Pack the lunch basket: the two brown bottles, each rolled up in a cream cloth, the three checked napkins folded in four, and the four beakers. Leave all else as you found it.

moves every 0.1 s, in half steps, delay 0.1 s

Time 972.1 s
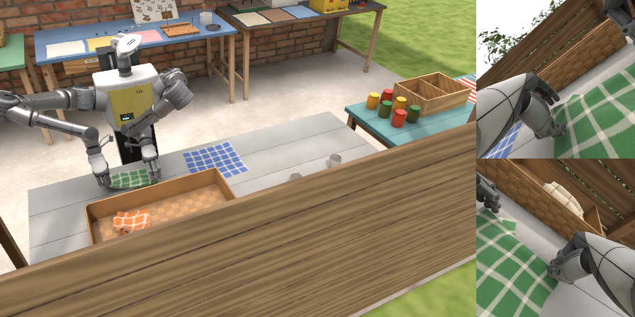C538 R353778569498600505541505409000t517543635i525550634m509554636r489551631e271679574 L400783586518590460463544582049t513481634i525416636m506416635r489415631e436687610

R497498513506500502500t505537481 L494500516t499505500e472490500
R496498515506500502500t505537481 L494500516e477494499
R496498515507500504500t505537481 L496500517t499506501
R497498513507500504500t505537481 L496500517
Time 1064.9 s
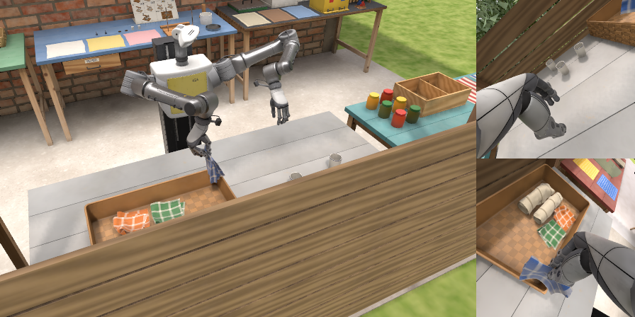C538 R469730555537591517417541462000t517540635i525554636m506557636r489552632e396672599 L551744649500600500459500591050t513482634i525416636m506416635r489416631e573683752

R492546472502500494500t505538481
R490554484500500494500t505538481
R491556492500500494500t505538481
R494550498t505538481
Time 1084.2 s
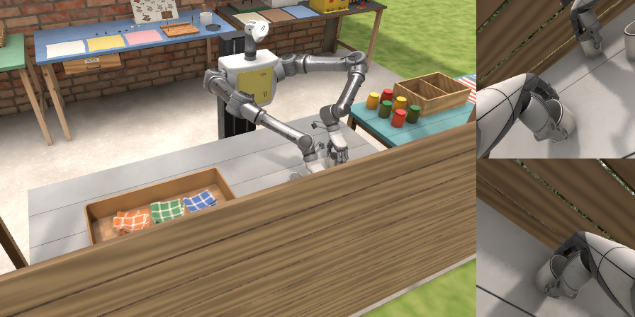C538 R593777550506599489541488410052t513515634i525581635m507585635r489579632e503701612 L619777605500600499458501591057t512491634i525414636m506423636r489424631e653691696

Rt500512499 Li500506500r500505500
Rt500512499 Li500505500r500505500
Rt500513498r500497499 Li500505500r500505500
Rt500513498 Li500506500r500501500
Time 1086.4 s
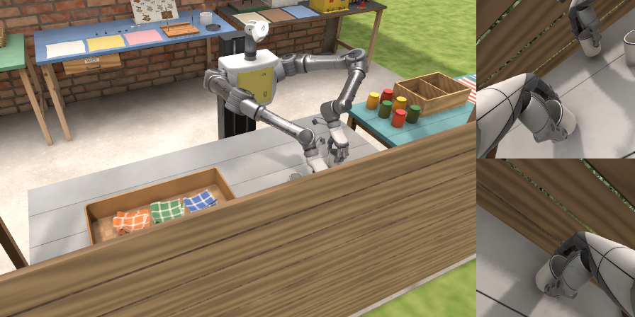C538 R593766550505599488541487410051t513515634i525580635m507584635r488578632e502694613 L619768605501600500459500591048t512491634i525428635m506424635r489430631e653686698

R472420492t500513498 L501430498502504501500t500486499
R459428486t500513498 L504432498502508501500t500486499
R449434480t500513499m500496500 L507432498500512500500t500486499
R438444477t500513499 L510432501500516500500t500486499
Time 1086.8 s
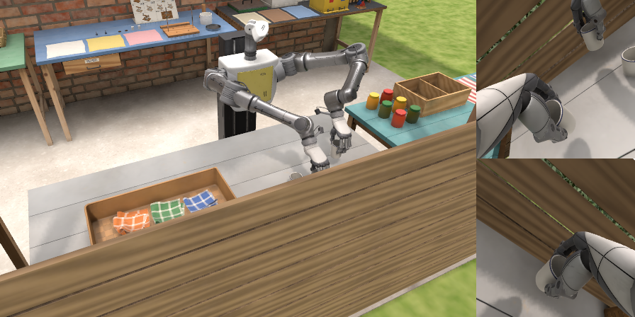C538 R585751547505599488541487410051t513515634i525580635m507584635r488578632e494686612 L621754605500600500464500593048t512491634i525428635m506424635r489430631e654681702

R438450477t499513499 L510434501500518500500t500486499
R446462480t499513498 L510448501500516500500t500486499
R462476486t499513498 L507464501500512500500t500486499
R480488493t499513498 L504480501t500486499
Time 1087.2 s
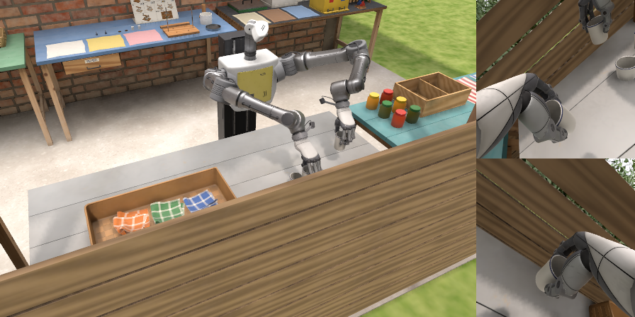C538 R575743543505599488541487410051t513515634i525580635m507584636r488578632e484683611 L623744604500600500475500597048t512491634i525428635m506424635r489430631e655680706

Rt499513498 L502492501500502500500t500486499
Rt499513499 Lt500486499
Rt499513499 Lt500486499
Rt499513499 Lt499486499
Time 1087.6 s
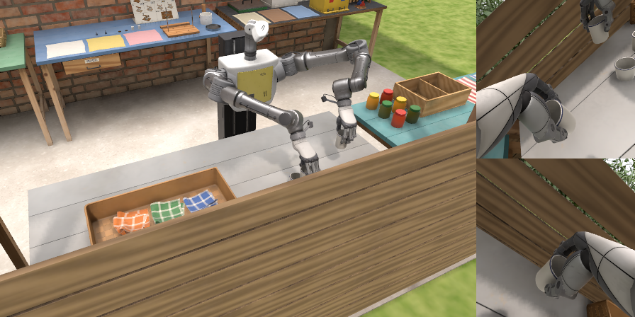C538 R574743543505599489541488410051t513515634i525580635m507584636r488578632e484683611 L623743604500600500476500597048t512491634i525428635m506424635r489430631e656680707

Rt499513498 Lt499486499
Rt499513498r501497499 L496498502t499486499
Rt499513498 Lt499486499
Rt499513499 Lt499486499
Rt499513499r500498499 L497498503t499486499
Rt499513499 Lt499486499
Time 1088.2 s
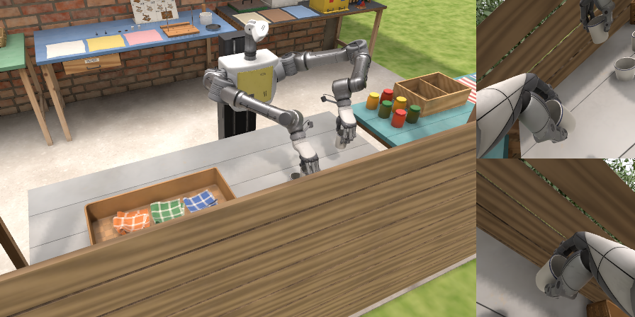C538 R574743543505599489541487410051t513514634i525580635m507584636r489577631e484683611 L623743604500600500476500597048t512491634i525428635m506424635r489430631e656680707

Rt499513498 Lt499486499
Rt499513498r500499500 Lt499486499 B500498500
Rt499513498 Lt499486499 B500492500
Rt499513498 Lt499486499 B500482500
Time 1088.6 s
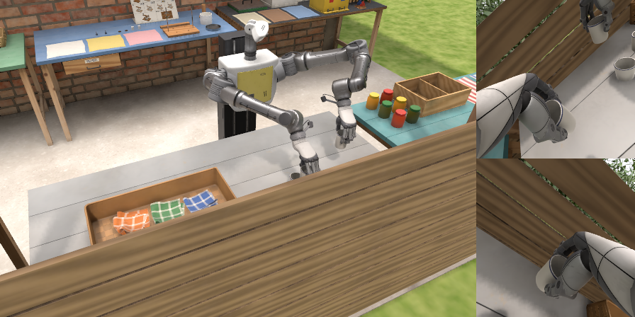C538 R574743543505599488541487410051t513515634i525580635m507584636r489578631e483683611 L623743604500600500476500597048t512491634i525428635m506424635r489430631e655680706

Rt499512499 Lt499486499 B500472500
Rt499512499 Lt499486499 B500463500
Rt499512499 Lt499486499 B500455500
Rt499513499 Lt499486499 B500448500
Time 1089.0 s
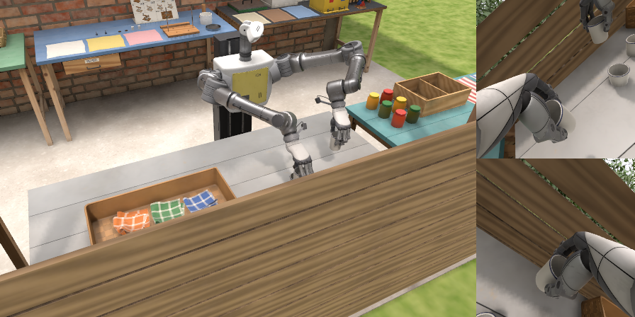C538 R563743537505599488541488410051t513515634i525580635m507584636r489578631e470683605 L611743599500600500476500597048t512491634i525428635m506424635r489430631e641680700

Rt499513499 L499498502t499486499 B500441501
Rt499513498 Lt499486499 B500436500
Rt499513498 Lt498486499 B500431500
Rt499513498 Lt498486499 B500429500
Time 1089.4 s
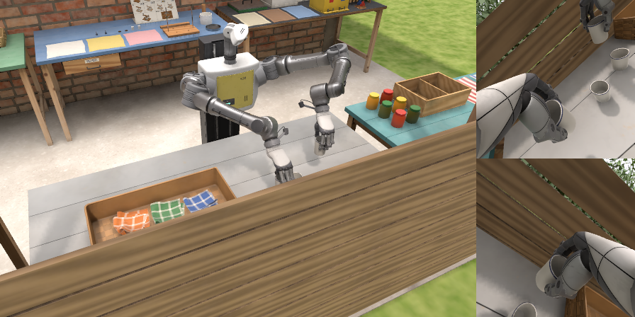C538 R541743528505599488541487410051t513515634i525580635m507584636r489578631e446683595 L589743589500600500476500597048t512491634i525428635m506424635r489430631e618680690

Rt499512499 Lt498486499 B500427500
Rt499512499 Lt498486499 B500427500
Rt499512499 Lt498486499 B500427500
Rt499513499 Lt498486499 B500430500
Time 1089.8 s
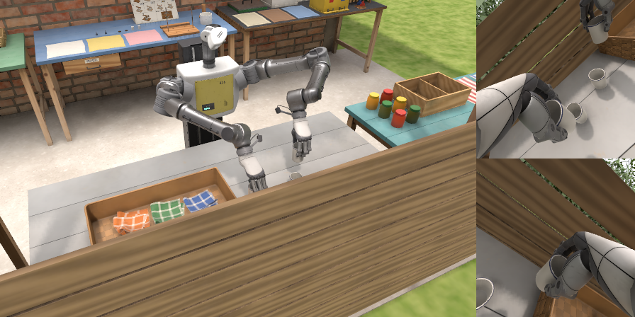C538 R513743515505599489541487410051t513515634i525580635m507584636r489578631e419683582 L562743577500600500476500597048t512491634i525428635m506424635r489430631e591680678

Rt499513499 Lt498486499 B499433500
Rt499513498 Lt498486499 B499439500
Rt499513498 Lt498486499 B500444500
Rt499513498 Lt498486499 B500451500
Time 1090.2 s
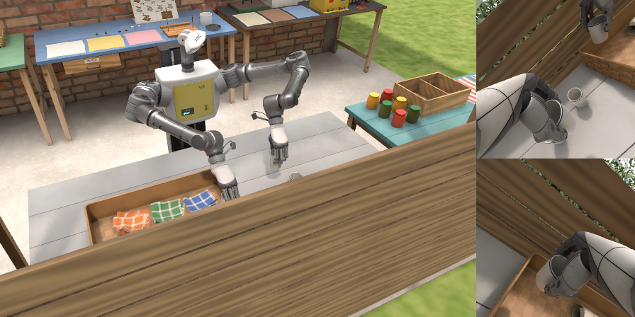C538 R488743504505599489541487410051t513515634i525580635m507584636r489578631e395683572 L537743566500600500476500597048t512491634i525428635m506424635r489430631e567680667

Rt499512499 Lt498486499 B500459500
Rt499512499 Lt498486499 B500467500
Rt499512499 Lt498486499m500505499 B500477500
Rt499513499 Lt498486499 B500486500
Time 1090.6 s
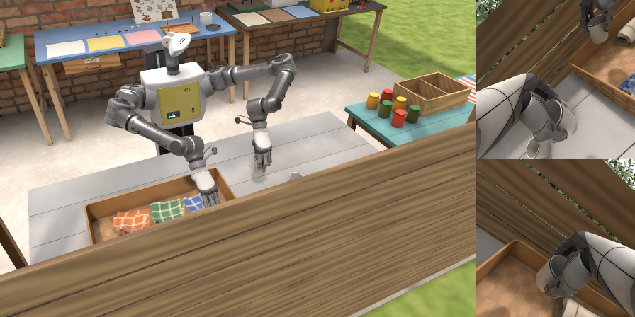C538 R473743498505599489541488410051t513515634i525580635m507584636r489578631e382683566 L522743559500600500476500597048t512491634i525428635m506424635r489430631e554680662

Rt499513499 Lt498486499
Rt499513499 Lt498486499
Rt499513498 Lt498486499
Rt499513498 Lt498486499
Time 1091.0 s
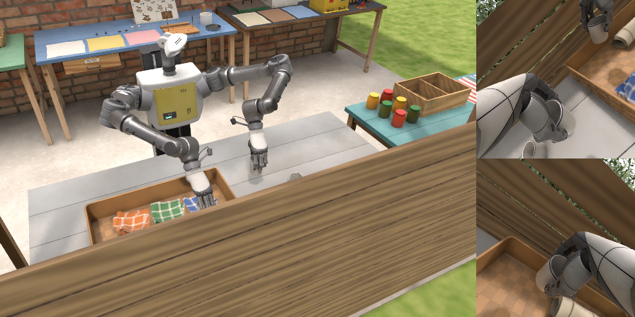C538 R472743497505599489541487410051t513515634i525580635m507584636r489578631e381683566 L520743559500600500476500597048t512491634i525428635m506424635r489430631e553680661

Rt499513498 Lt497486499
Rt499512499 Lt497486499
Rt499512499 Lt497486499
Rt499512499 Lt497486499
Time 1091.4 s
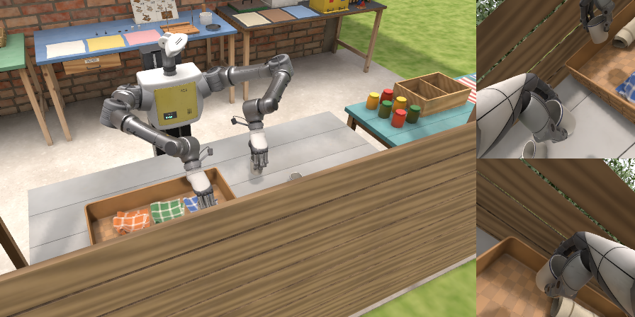C538 R472743497505599489541487410051t513515634i525580635m507584636r489578631e381683566 L520743559500600500476500597048t512491634i525429635m506424635r489430631e553680661

Rt499513499 Lt497486499
Rt499513499 Lt497486499
Rt499513499 Lt497486499
R488504495t499513498 Lt497486499
R476512488t499513498 Lt497486499
R463522476t499513498m500495499 Lt497486499
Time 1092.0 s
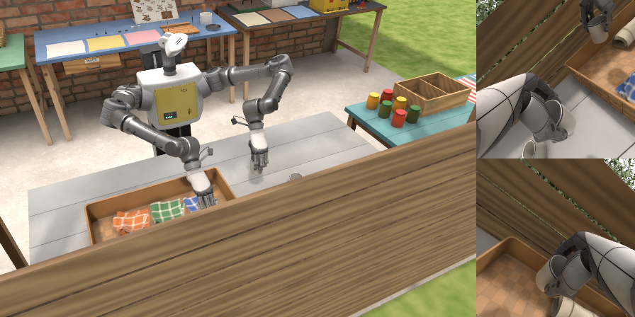C538 R471744496505599488541488410051t513515634i525580635m507584636r489578631e380684565 L520743559500600500476500597048t512491634i525429635m506424635r489430631e553680661

R456532471t499512499 Lt497486499
R458546475t499512499 Lt497486499
R469556481t499513499 Lt497486499
R481566492t499513498m500496499 Lt497486499
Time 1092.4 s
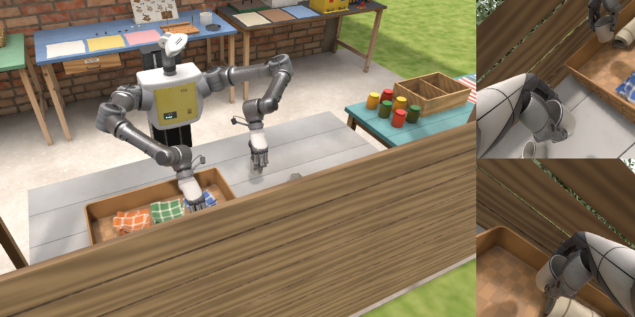C538 R463752491505599489541488410051t513514634i525580635m507584636r489578631e375689563 L520743559500600500476500597048t512491634i525429635m506424635r489430631e553680661

R493568499t499513498 Lt497486499
R497570503500500500500t499513498 Lt497486499
R497568503t499513498 Lt497486499
R496558502t499513499 Lt497486499
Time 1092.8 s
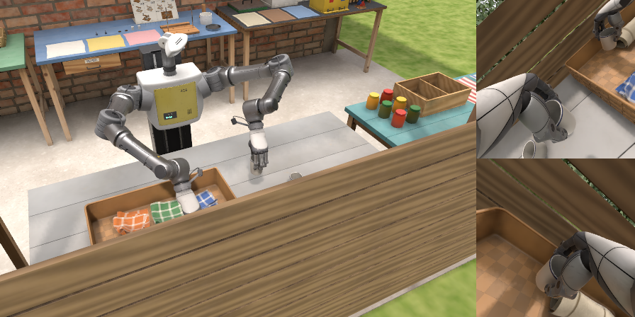C538 R462767490505599489541488410051t513515634i525580635m507584635r489578631e376696561 L520743559500600500476500597048t512491634i525429635m506424635r489430631e553680661

R497540503t499513499 Lt497486499
R500520503t499513499 Lt497486499
Rt499513498 Lt496486499
Rt499513498 Lt496486499
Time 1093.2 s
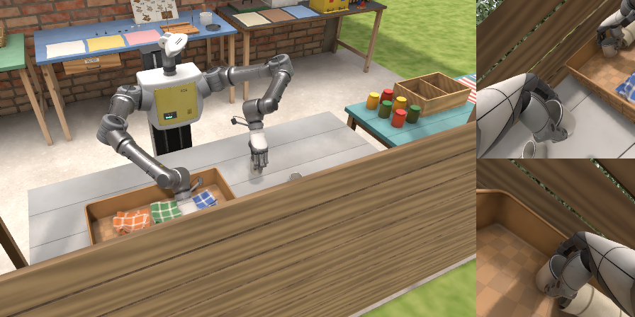C538 R461774490505599489541488410051t513515634i525580635m507584635r489578631e377699561 L520743559500600500476500597048t512491634i525429635m506424635r489430631e553680661

Rt499513498 Lt496486499
Rt499513499 Lt496486499
R497500503t499513499 Lt496486499
R497502503t499513499 Lt496486499
R497504503t499513498 Lt496486499
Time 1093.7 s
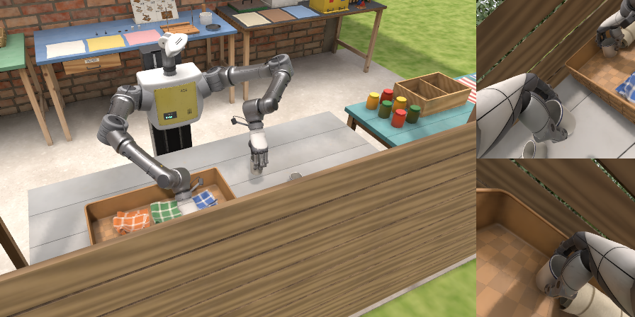C538 R461775490505599489541488410051t513515634i525580635m507584635r489578631e377699561 L520743559500600500476500597048t512491634i525429635m506424635r489430631e553680661

R499506502t499513498 Lt496486499
R499506502t499513498 Lt496486499
R497504503t499513499 Lt496486499i500507499
R497506503t499512499 Lt496486499
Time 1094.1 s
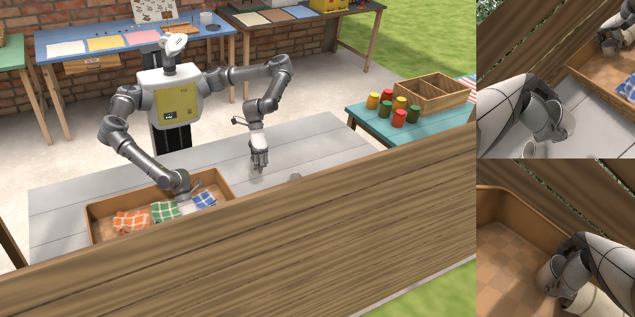C538 R461776490505599489541488410051t513515634i525580635m507584635r489578631e377700560 L520743559500600500476500597048t512491634i525429635m506424635r489430631e553680661

R497510503t498512499m500495499 Lt496486499
R499498502t498512499 Lt496486499
Rt498512498 Lt496486499
Rt498512498 Lt496486499
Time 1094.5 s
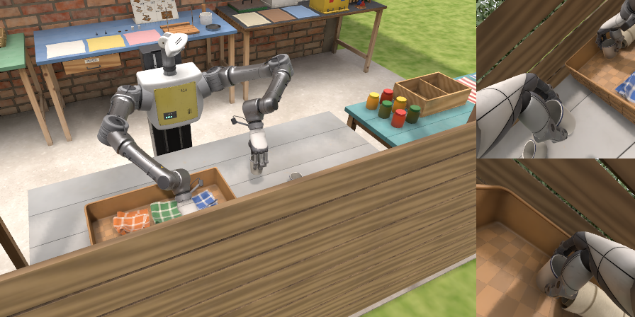C538 R461776490505599489541488410051t513515634i525579635m507584635r489578631e377700560 L520743559500600500476500597048t512491634i526429636m506424635r489430631e553680661

Rt498513498m500496499 Lt496486499m500505498
Rt498512499 Lt496486499
Rt498512499 Lt496486499i498507498
Rt499507500i499497500m500497500r500499500 Lt496486499
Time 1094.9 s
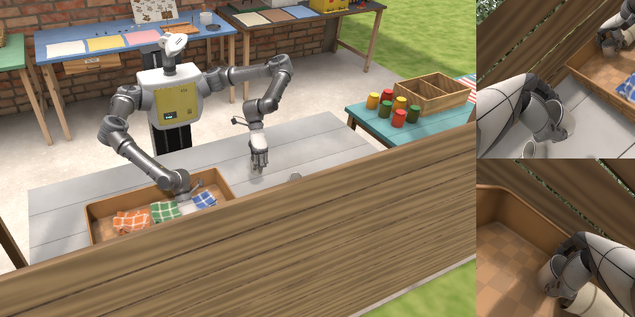C538 R461776489505599489541488410051t513515634i525579635m507584635r489578631e377700560 L520743559500600500476500597048t512491634i525429636m506424635r489430631e553680661

Rt500501500i500499500m500499500r500499500 Lt496486499
Rt500500499i500501500m500501500r500501500 Lt496486499
Rt500500499 Lt496486499
Rt500499500i500501500m500501500r500502500 Lt496486499
Ri500501500m500501500r500502500 Lt496486499
Rt499496500i500504500m500504500r500504500 Lt496486499
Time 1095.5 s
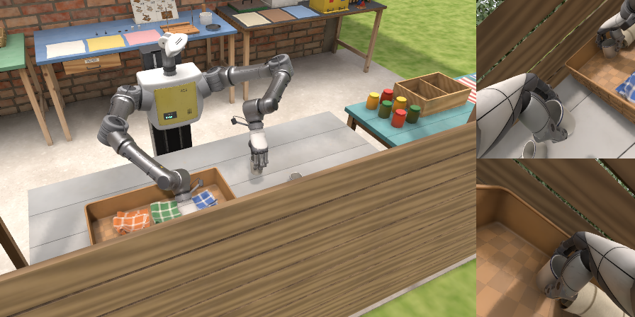C538 R461776489505599489541488410054t512512633i526581635m507585635r489580632e377700560 L520743559500600500476500597048t512491634i525429636m506424635r489430631e553680661

Rt499494500i500511500m500508500r500510500 Lt496486499r501501500
Rt499492500i500514500m500510500r500515500 Lt496486499
Rt499495500r500513500 Lt496486499
Rt500498500i499505500m500504500 Lt496486499
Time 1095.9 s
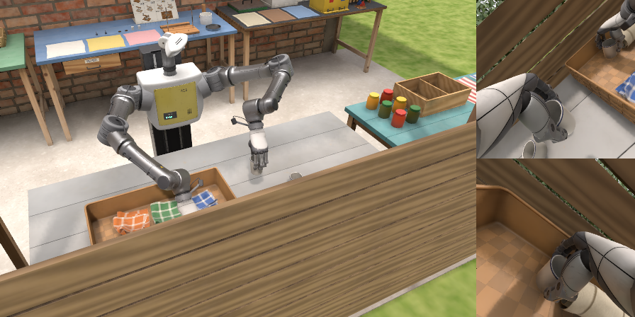C538 R461776489505599489541488410072t511506634i526593635m507594636r489593632e377700560 L520743559500600500476500597048t512491634i525429636m506424635r489430631e553680661

Lt496486499
Lt496486499
Lt496486499
Lt496486499
Lt496486499
Lt496486499
Lt496486499
Lt496486499
R497482503 L485498493500502500500t496486499
R497460503 L470498480500504500500t496486499
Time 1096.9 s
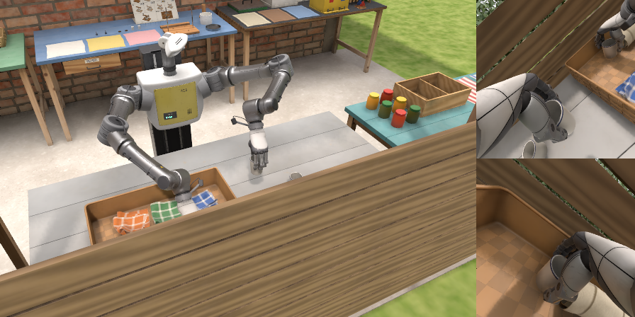C538 R461775490505599489541488410075t511505634i525596635m507597636r489597632e377700561 L520743558500600500476500597048t512491634i525429636m506424635r489430631e552680660

R497434503 L450498463500506500500t496486499
R499418504 L438496453498508499500t496486499
R497408503 L429496448498510499500t496486499
R492408504 L427496447500510500500t496486499
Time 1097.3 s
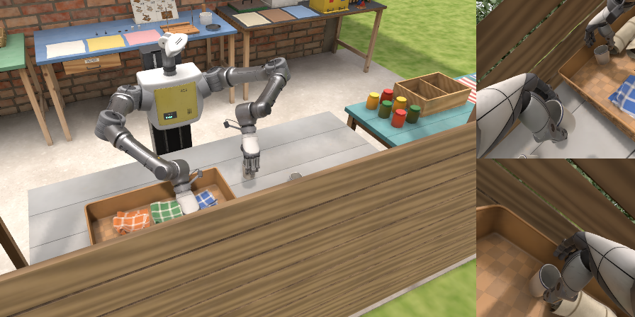C538 R461760490505599489541487410075t511505634i525596635m507597636r489597632e374693562 L508743549500600500481500598048t512491634i525429636m506424635r489430631e546681649

R472418505502500501500 L427498447499508502500t496486499
R448430506504500501500 L427500447497508500500t496486499
R425448505 L428498449497510500500t496486499r500501500e445510438
R415458504504500501500 L426498448498510499500t496486499
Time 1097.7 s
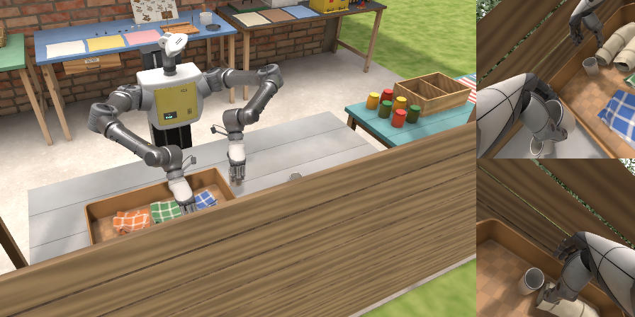C538 R452745490505599490541489409075t511505634i525596635m507597636r489597632e365686564 L493743537500600501488499599048t512491634i525429636m506424635r489430631e536682637

R411470506 L428498449498508499500t496486499
R411478506504500501500 L428498449499508502500t496486499r500502500
R410486508506500502500 L429498451499508502500t496486499
R410490508 L429500451497508500500t496486499
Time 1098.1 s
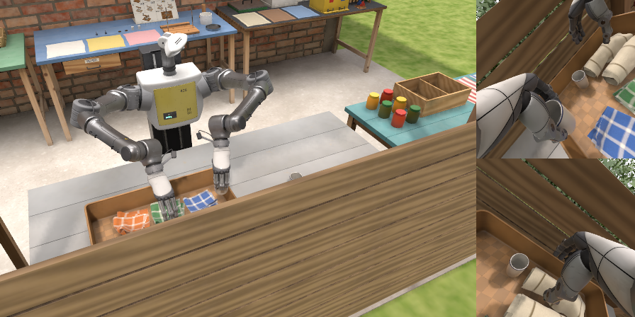C538 R434741491504600493541492409075t511505634i525596635m507597636r489597632e349684567 L479743526500600501494499600048t512491634i525429636m506424635r489430632e523685626

R410492510505500504500 L428506452497508500500t496486499r500503499
R410490510e439500519 L431512455497508500500t496485499
R410490510506500502500e441498523 L437530460498506499500t496485499
R412492512 L446548465497506500500t496485499r500502500
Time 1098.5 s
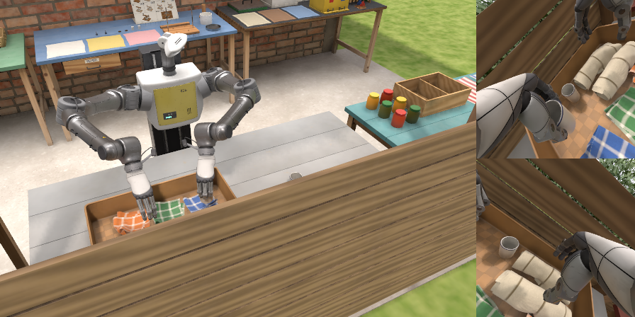C538 R415740493502600495541495409075t511505634i525596635m507597636r489597632e334683571 L464746516500600501499499600048t512491634i525429636m506424635r489430631e509691616

R412494512506500502500 L463568479t496485499
R410496513 L484580491t496485499
R412494512503500503500 L497586500t496485499r500503499
R413496513503500503500 L500586503t496485499
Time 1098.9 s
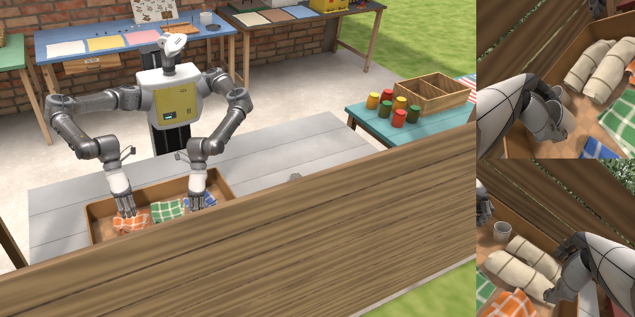C538 R396739495501600498541497409075t511505634i525596635m507597636r489597632e321684578 L459762513500600500501500600048t512491634i525429636m506424635r489430632e504700612

R427496512505500504500 L500572503500500500500t496485499
R447496510504500501500 L500552503t496485499
R471498507 L500526503t496485499
L502508504t496485499
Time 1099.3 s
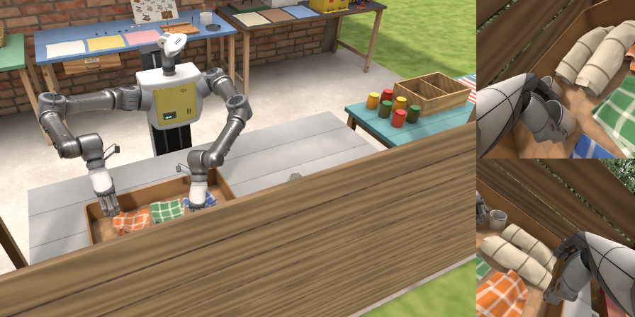C538 R384739496501600500541500409075t511505634i525596635m507597636r489597632e313685582 L458774512500600500501500600048t512491634i525429636m506424635r489431632e504706611

Lt496485499
Lt496485499m500504499
Lt496485499
Lt496485499
R502496504 L502496504t496485499
R503496505 Lt496485499
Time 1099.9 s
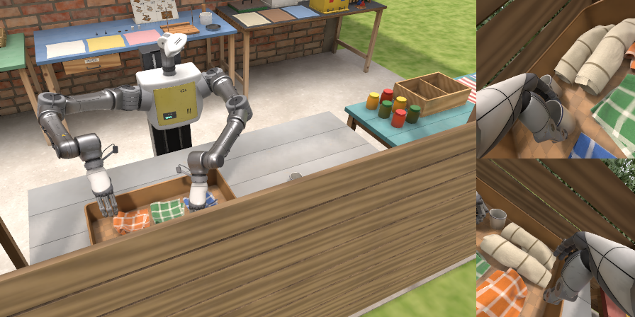C538 R384739496500600500541500409075t511505634i525596635m507597636r489597632e313685582 L458774513500600500501500600048t512491634i525429636m506424635r489431632e504706611

L505496504t496485499
L502496504t496485499
R503496503 Lt496485499
Lt496485499
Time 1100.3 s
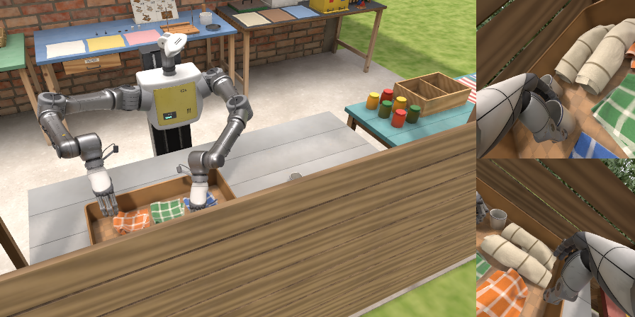C538 R384739496500600500541500409075t511505634i525596635m507597636r489597632e313685582 L459774513500600500501500600048t512491634i525429636m506424635r489431632e504706611

Lt496485499
L502500504t496485499
L502504504t496485499
L500506503t496485499
L500504503t496485499
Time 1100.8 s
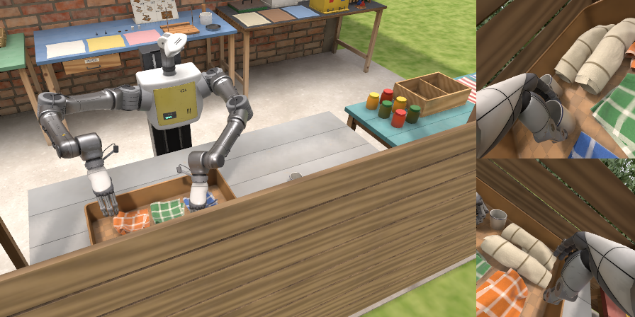C538 R384739496500600500541500409075t511505634i525596635m507597636r489597632e313685582 L459775513500600500501500600048t512491634i525429636m506424635r489431632e504707611

L500504503t496485499
L502504504t496485499
L502506504t497485499
L500508503t497485499
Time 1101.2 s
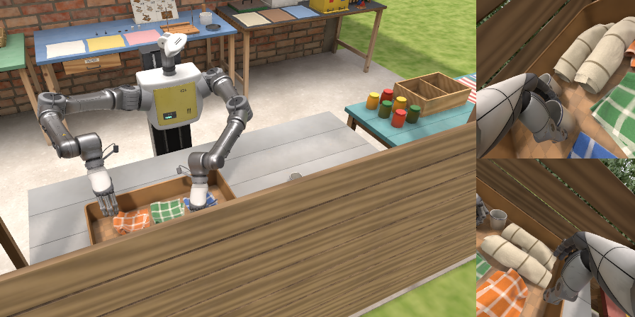C538 R384739496500600500541500409075t511505634i525596635m507597636r489597632e313685582 L459776513500600500501500600048t512491634i525429635m506424635r489431632e504707611

L500498503t497485499
Lt497485499i500507498
Lt497485499
Lt497485499
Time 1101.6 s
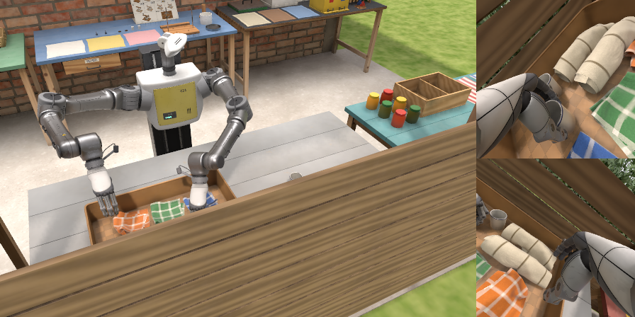C538 R384739496500600500541500409075t511505634i525596635m507597636r489597632e313685582 L459776513500600500501500600048t512492634i525430635m506425635r489431632e504707611

Lt497485499
Lt497485499
Lt498490499i499504499m500503499r500501500
Lt499497500i500501500m500501500
Lt500501500i500499500m500499500r500499500
hold
Li500499500m500499500r500499500
Lt500501500i500499500m500499500r500499500
Lt500503500i500496500m500496500r500496500
Lt499505500i500491500m500490500r500491500
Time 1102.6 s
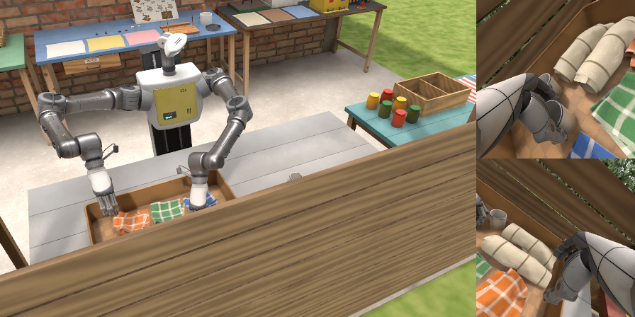C538 R384739496500600500541500409075t511505634i525596635m507597636r489597632e313685582 L459776513500600500501500600054t511494634i526427635m507422635r489428632e504707611

Lt499506500i499485500m500486500r500485500
Lt499506500i499481500m500486500r500486500
Li499485500m500490500r500485500
Lt500501500r500488499
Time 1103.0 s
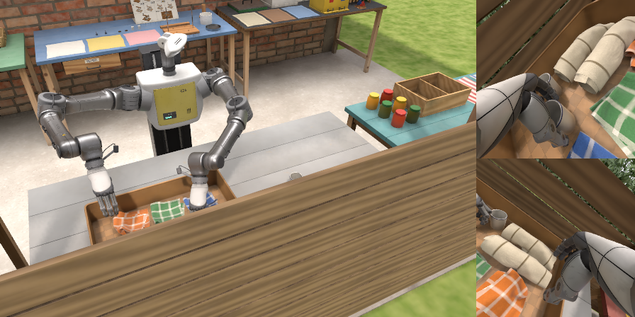C538 R384739496500600500541500409075t511505634i525596635m507597636r489597632e313685582 L459776513500600500501500600079t510502634i525407636m507406635r489411632e504707611

Lt500498500i500497500
Lt501497500
Lt501497500r500499500
Lt501497500
Lt500497500
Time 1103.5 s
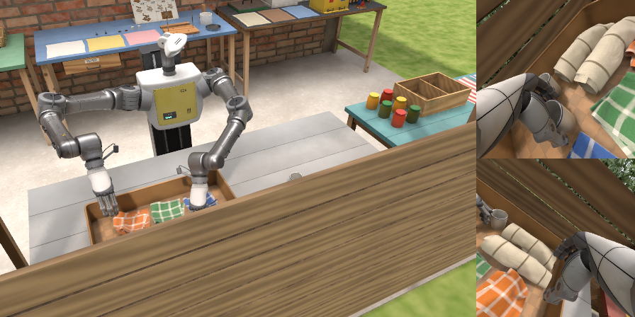C538 R384739496500600500541500409075t511505634i525596635m507597636r489597632e313685582 L459776513500600500501500600078t511498634i525404636m507404635r489403631e504707611

L502494504t500497500
L501482511
L501468517
L501458514t500499500
L504454508
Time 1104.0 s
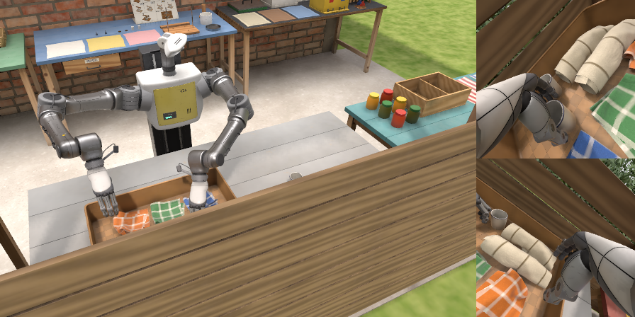C538 R384739496500600500541500409075t511505634i525596635m507597636r489597632e313685582 L459772514500600500501500600076t511495634i525404636m507404635r489403631e506703613

L502452504500502500500
L500456503
L500472503
hold
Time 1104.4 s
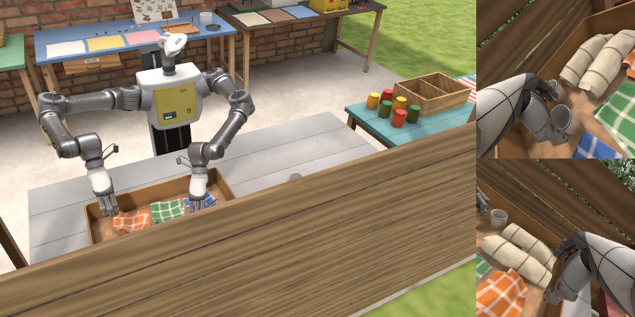C538 R384739496500600500541500409075t511505634i525596635m507597636r489597632e313685582 L459763515500600500502500600075t511495634i525404636m507404635r489403631e506699613

hold
hold
hold
L502476504t500502500i500498500m500498500r500498500
L506456505500498500500t499505500i500494500m500494500r500495500
